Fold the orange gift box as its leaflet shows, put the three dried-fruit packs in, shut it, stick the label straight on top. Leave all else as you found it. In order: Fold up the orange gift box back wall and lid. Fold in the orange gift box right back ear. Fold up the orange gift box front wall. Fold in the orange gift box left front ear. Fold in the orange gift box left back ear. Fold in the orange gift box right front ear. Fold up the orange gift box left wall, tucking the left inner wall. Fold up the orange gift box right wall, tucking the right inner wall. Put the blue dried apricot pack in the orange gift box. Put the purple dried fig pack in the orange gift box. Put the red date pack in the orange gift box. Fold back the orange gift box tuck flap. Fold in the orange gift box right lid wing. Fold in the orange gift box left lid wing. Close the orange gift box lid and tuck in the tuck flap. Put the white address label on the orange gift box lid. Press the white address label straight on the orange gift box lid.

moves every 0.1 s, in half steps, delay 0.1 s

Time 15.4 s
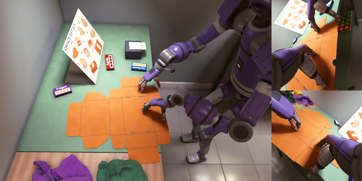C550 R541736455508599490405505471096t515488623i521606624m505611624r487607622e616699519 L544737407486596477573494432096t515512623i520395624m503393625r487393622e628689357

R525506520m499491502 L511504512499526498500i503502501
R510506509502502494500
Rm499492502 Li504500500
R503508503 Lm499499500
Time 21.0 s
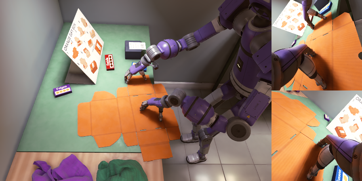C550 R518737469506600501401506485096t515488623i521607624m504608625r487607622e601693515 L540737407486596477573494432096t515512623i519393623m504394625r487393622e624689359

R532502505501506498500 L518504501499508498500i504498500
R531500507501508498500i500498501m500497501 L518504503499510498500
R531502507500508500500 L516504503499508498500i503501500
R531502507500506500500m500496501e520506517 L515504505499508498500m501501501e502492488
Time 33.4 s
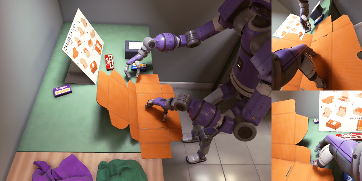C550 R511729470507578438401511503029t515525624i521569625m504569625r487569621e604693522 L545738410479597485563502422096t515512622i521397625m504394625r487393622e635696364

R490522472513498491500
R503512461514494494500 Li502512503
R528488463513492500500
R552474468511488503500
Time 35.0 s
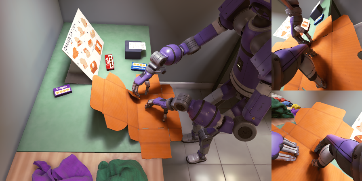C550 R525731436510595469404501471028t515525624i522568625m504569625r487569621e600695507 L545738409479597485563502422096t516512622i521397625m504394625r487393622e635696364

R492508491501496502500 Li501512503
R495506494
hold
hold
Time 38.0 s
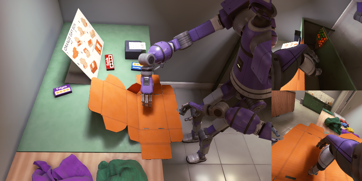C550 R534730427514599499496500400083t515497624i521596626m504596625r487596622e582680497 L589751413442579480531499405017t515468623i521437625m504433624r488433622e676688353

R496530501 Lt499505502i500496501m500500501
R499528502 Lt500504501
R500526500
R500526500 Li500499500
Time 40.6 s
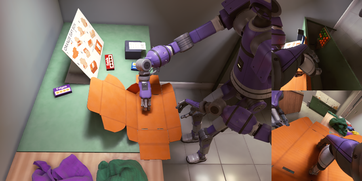C550 R533737427510599497502497400082t513499625i521596626m502596625r487596622e582680494 L580739411442579480530498405023t515472624i521434625m504434625r489438621e667687348

Rt502507501i500495501m502497500 L430452496512498468500r498494501
R505526504t502506501i500497500 L424468496512498462500r498495501
Rt501505501i500500499m501499501 L428484497511500464500r499495501
Rt501504500i500502499 L437496495509500469500r499496501
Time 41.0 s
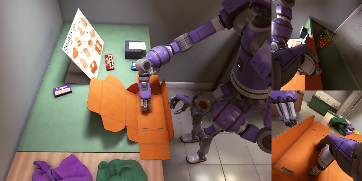C550 R533737426510599499502498400080t514498624i521591626m503596624r487596622e582680494 L568730411459590486530498405023t515472624i521434625m504434625r487434621e648685345

Rt501503500 L453502496508498480500
Rt501502500i500502500m501500501 L469502499505498489500
L482504499502500494500
L487506500501500496500
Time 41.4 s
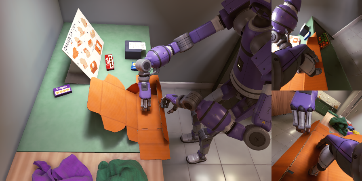C550 R533737426510599499502498400082t514498624i521594625m503595624r487596622e582680493 L559729411474596491530499405023t515472624i521434625m504434625r487434621e635685348

Rt501502501i500501500 L488508498501500496500
L488506498502500494500
Rt501501501 L490506499
Rt501501500
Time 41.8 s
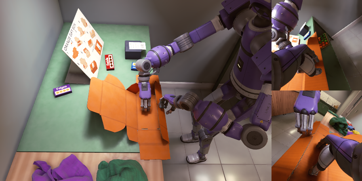C550 R533737426510599499502499400082t514498624i521595625m503595624r487596622e582680493 L558730411477597491529498404023t515472624i521434625m504434625r487433621e633685349

L496504501
Lr500496502
hold
L505500497502492501500t500505500i500495500m500495500r500491501
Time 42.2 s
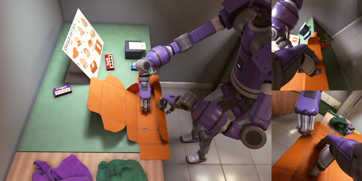C550 R533737426510599499502499400083t514497624i521595625m503595623r487596622e582680493 L557730411477597491529498404023t515472624i521434625m504434625r487434622e633685349

L525494493506478502500t500511500i500489500m500489500r500488501
L544490486508466502500t500515500i500484500m500485500r500481500
L550494480508462500500t500515500i500485500m500485500r500475498
L552500472511462499500
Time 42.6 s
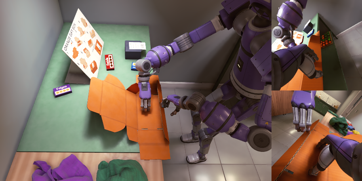C550 R533737426511599499502499400083t514497624i521595625m503595623r487596622e582680493 L565728408477597492548504412052t515486625i521419625m504419626r488415622e644685346

L555506464511462497500r500486498
L548504458511462497500r500495499
L535500452514462496500r499498499
L514490446516466496500t500493500i500505500m500505500r499506501e555476485
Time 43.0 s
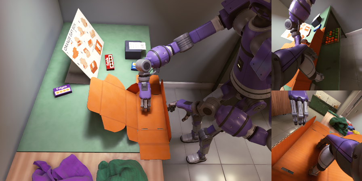C550 R533737426511599499502499400083t514497624i521595625m503595623r487596622e582680493 L574729401481598494568509427062t515492624i521415625m504415625r488402620e657682342

L492478437518468497500t500488500i500511500m500511500r499514502
L479470431520468498500i500512500m500512500r500515502
L472468427521466498500t500498500i500502500m500501500r500515501
L474470434520470498500t501485497i500508499m500504499r500513500
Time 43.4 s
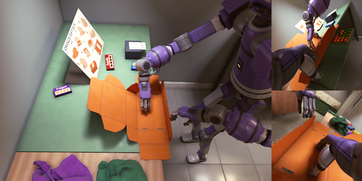C550 R533737426511599499502499400083t514497624i521595625m503595623r487596622e582680493 L573724388483598503583516447041t515481625i521426625m504425626r488417622e665676338

L478476447515476498500t502470491i500516496m500508497
L485486466509484499500t504460485i499524494m500514496
L495494484504492499500t499509502i500496501m500501501
hold
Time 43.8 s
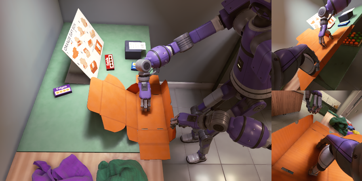C550 R533737426511599499502499400083t514497624i521595625m503595623r487596622e582680493 L569719379483598511590520462000t517451616i520442622m504434622r488427622e667671335

Lt498526508
L498502501
L490516497m500499500
L474542488504494501500
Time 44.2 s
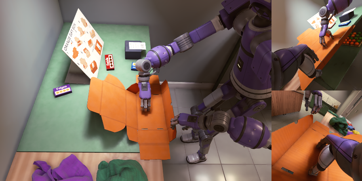C550 R533737426511599499502499400083t514497624i521595625m503595623r487596622e582680493 L569719378483598511591520463035t515478624i521428625m504429625r488427622e667671335

L460558480506490502500
L451552477506492500500
L439532479505494497500
L426506488502494494500
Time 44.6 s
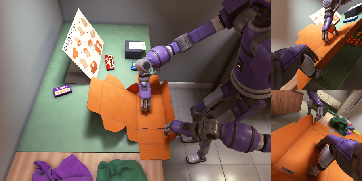C550 R533737426510599499502499400083t514497624i521595625m503595623r487596622e582680493 L561730374482597514592521468036t515479625i521428625m504428625r488427622e663677338

L423490506500494492500
L425486527499494491500
L439492548496494493500
L457496566496494493500t499497499
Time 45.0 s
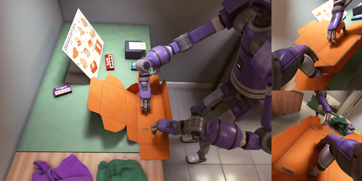C550 R533737426511599499502499400083t514497624i521595625m503595623r487596622e582680493 L546728377488598513595516472038t516481625i521428625m504428625r488427622e648683343

L481500578498494493500t499496499
L505506579498494493500
L518510564498496493500t501495499
L518510543499498496500
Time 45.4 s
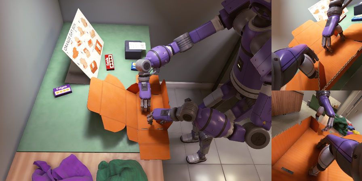C550 R533737426511599499502499400083t514497624i521595625m503595623r487596622e582680493 L544728393492599511597510476036t513479624i521428625m504428625r488427622e640690353

L514508523501498496500t502497500
L511508512t502499501
L508506507t503500501
L508506507
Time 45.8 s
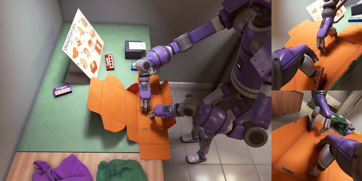C550 R533737426511599499502499400083t514497624i521595625m503595623r487596622e582680493 L547730398494599511597508477032t514475624i521428625m504428625r488427622e641692356

L506506506499500498500t502501500
Lt501502500
hold
Lt501503501
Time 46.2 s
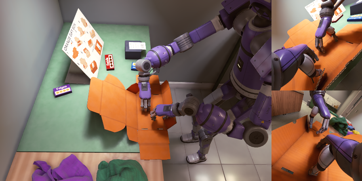C550 R533737426511599499502499400083t514497624i521595625m503595623r487596622e582680493 L548730399495599510597507477033t516476624i521428625m504428625r488427622e641693356

hold
hold
Lt500502500
L500502500
Lt499502500
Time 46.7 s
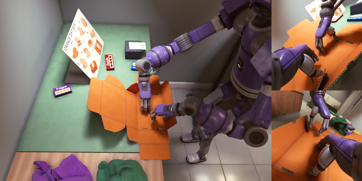C550 R533737426511599499502499400083t514497624i521595625m503595623r487596622e582680493 L548730399495599510597507477035t516478625i521428625m504428625r488427622e641693356

Lt499502500
hold
Lt499502500
L497498497
L481470488
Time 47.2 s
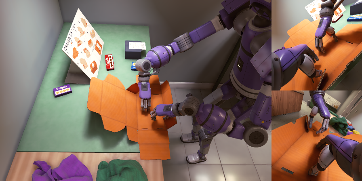C550 R533737426511599499502499400083t514497624i521595625m503595623r487596622e582680493 L548730399495599510597507477036t515479625i521428625m504428625r488427622e641693356

L464436474t500498500i500502500m500502500r500502500
L467418458t500496499i500501500m500501500r500503500
L481424446502498499500t501485497i500507499m500504499
L480448427508492494500t502475493i500513497m500507498
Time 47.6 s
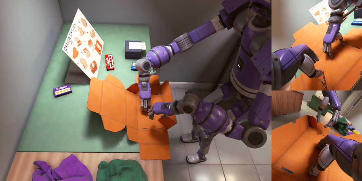C550 R533737426511599499502499400083t514497624i521595625m504595623r487596622e582680493 L543716391495599511597507477029t515474624i521430625m504430625r488430622e635687351

L470476412516484488500t503474491i500515496m500508497
L461498400520480483500t499509502i500496501m500499501
L459506395520480481500
L455516407520480483500t498520506
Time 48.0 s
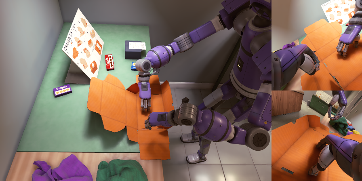C550 R533737426511599499502499400083t514497624i521595625m503595623r487596622e582680493 L537713374503598521599500488011t516461621i521437624m504434624r488430622e632682347

L452524425519482485500i500497501
L450536451517484486500
L445544469514484488500
L443552483514484488500
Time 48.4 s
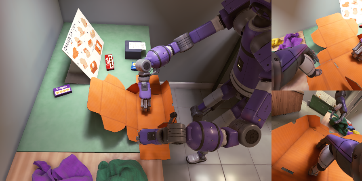C550 R533737426510599499502499400083t514497624i521595625m503595623r487596622e582680493 L528718361510593536599489500029t515475624i521431625m504431625r488430622e622678349

L443552489512486489500
L452546494509488490500
L466534496506492494500
L472528496504494495500
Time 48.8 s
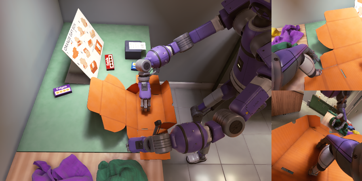C550 R533737426511599499502499400083t514497624i521595625m504595623r487596622e582680493 L517727359514588545598481507029t515475624i521431626m504431625r488430622e606674357

L470526495504494495500
L478522497504494495500
L489514501
hold
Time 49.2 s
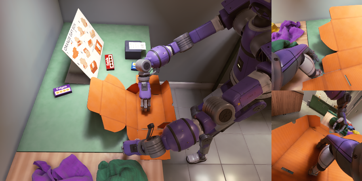C550 R533737426511599499502499400083t514497624i521595625m504595623r487596622e582680493 L513731359515586549597477510029t515475624i521431626m504431625r488430622e594663364

hold
hold
L493514515
L492520527e495508515
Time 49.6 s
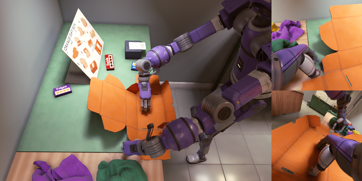C550 R533737426511599499502499400083t514497624i521595625m503595623r487596622e582680493 L512732359515586548597478511029t515475624i521431626m504431625r488430622e592661365

L495508524498502501500e524542497
L510494516498504501500e554566475
L519484514498506501500
L520482517499506502500
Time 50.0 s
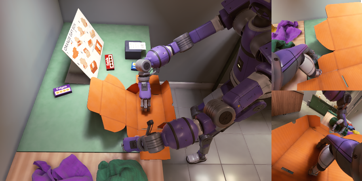C550 R533737426511599499502499400083t514497624i521595625m503595623r487596622e582680493 L513732364515587547597478509029t515475624i521431626m504431625r488430622e596668365

L518480516499506504500
L534476525496510505500
L550472536493514508500
L555476554493520510500
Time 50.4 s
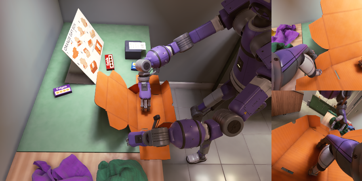C550 R533737426511599499502499400083t514497624i521595625m504595623r487596622e582680493 L520727368515589543598482504029t515475624i521430626m504431625r488430622e607677359

L546486568494522513500
L528502580494522513500
L510514583492522512500
L489524578492522512500
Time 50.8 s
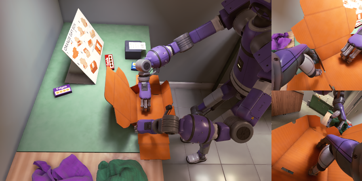C550 R533737426511599499502499400083t514497624i521595625m503595623r487596622e582680493 L528725382512593536599491490029t515475624i521431625m504431625r488430622e620684356

L476530564495520511500
L477526541498514508500
L484518518499506504500
L490512505499504502500
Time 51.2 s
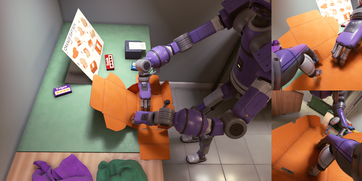C550 R533737426511599499502499400083t514497624i521595625m503595623r487596622e582680493 L524731393509595531598497479029t515475624i521432625m504432625r488430622e617687363

L492512506499504502500
L492512506499502502500m500499500
L492510506499502502500
hold
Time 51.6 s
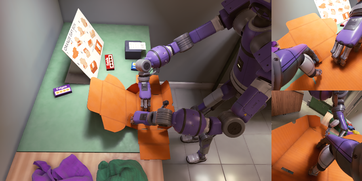C550 R533737426511599499502499400083t514497624i521595625m503595623r487596622e582680493 L523733394509595530597499477029t515475624i521431625m504432625r488431622e616687364

Lm500499500
hold
hold
L522470482t500505500i500495500m500494500r500493500
L545438468t500510500i500489500m500487500r500487500
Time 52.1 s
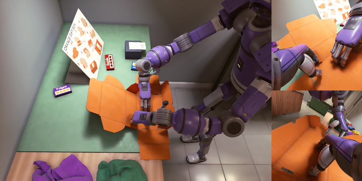C550 R533737426511599499502499400083t514497624i521595625m503595623r487596622e582680493 L523733394508595530597499476029t515476624i521431625m504431625r488431621e615687364

L549422475t500515500i500484500m500481500r500485500
L542430500498504501500t501518500i500482500m500483500r500484500
L543468530489510503500t501515500i500485500m500487500r500486500
L547514552482516503500r500491500
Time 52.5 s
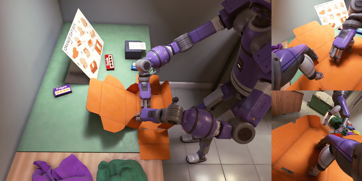C550 R533737426511599499502499400083t514497624i521595625m503595623r487596622e582680493 L532719390507595529597500476060t515490624i521416626m504413625r488415622e623686355

L537558549480522504500m500497500
L520576529482520505500t500502500
L509574513486514504500
L501558504491508501500
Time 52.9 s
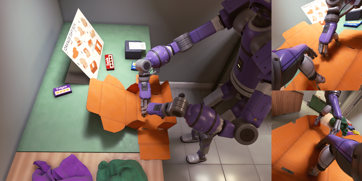C550 R533737426511599499502499400083t514497624i521595625m503595623r487596622e582680493 L540727398507599515593499463078t515499624i521407626m504406625r488406622e628689356

L498540499496504501500
L498530499
L500526500
L500524500
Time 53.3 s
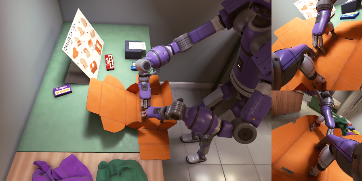C550 R533737426511599499502499400083t514497624i521595625m503595623r487596622e582680493 L540736399506599511592499460078t515500624i521407626m504406625r488406622e629691358

L500524500
L502522499
Lm500497502
hold
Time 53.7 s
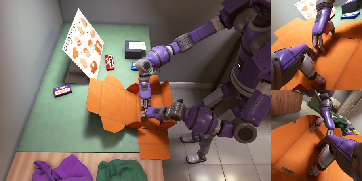C550 R533737426510599499501499400083t514497624i521595625m503595623r487596622e582680493 L539737399503599511592501460078t515501624i521407626m504409624r488406622e629691359

Lt500498500m500496503
Lm499495503
R506518506 Lt499498500
R506508506 Lm499494503
R505494506
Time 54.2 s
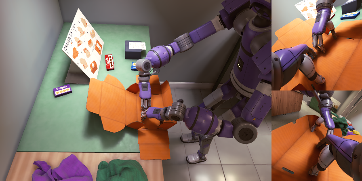C550 R533737426511599499501499400082t513498624i521595625m503596624r487596622e582680493 L540737399503599511592502460078t515501624i521407626m504409624r488406622e630691359

R503478505503500497500 Lm499493503
R499460504500508500500t500499500i500501500 Lm499492503
R498452506498516501500t500503500i500497500m500496501r500498500 Lt500498501
R501448511496526501500t500509500i500492500m500491500r500492500 Lt500499500m499491502
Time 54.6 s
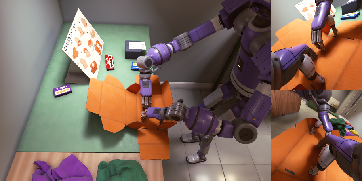C550 R534731427511599499498499400082t515498624i521596625m504595625r487596622e582680497 L539737399502599511592503460076t515499624i521407626m504410625r488406622e630691359

R502442513495534503500t500512500i500488500m500488500r500489500e514508558 Lt500501500m499490502
R502442515495538503500t500512500i500488500m500488500r500489500
R502442515493538504500t500511500i500488500m500488500r500488500 Lm499489502
R509454517493538504500t500511500i500488500m500488500r500488500 Lm499488501
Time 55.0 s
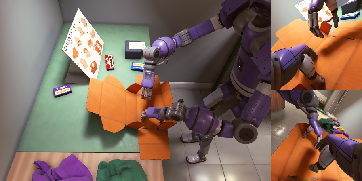C550 R534719430507599493474495404056t515511624i521582625m504582625r487585622e585682508 L539737399502599511592503460076t515500624i521407626m504409625r488406622e630691359

R518464522494538505500t500509500i500495500m500495500r500490500
R533482529495538503500t500502500i500495500m500496500 Lm499487501
R546500535496538505500t500502500 Lm498487501
R555514538498538506500t500502500i500497500 Lt501500500m498487501
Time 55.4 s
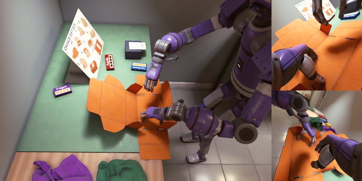C550 R541712436499599487445489417039t515519624i521573626m504573625r487573622e596688521 L540737399502599511592503460077t515500624i521407626m504409625r488406622e630691359

R559518539498538506500t501512498i500493499m500496499 Lm498486501
R564520538496538505500t500501500i500499500m500499500
R562520538496536505500t500499500i500502500 Lm498485501
R565522541498538506500
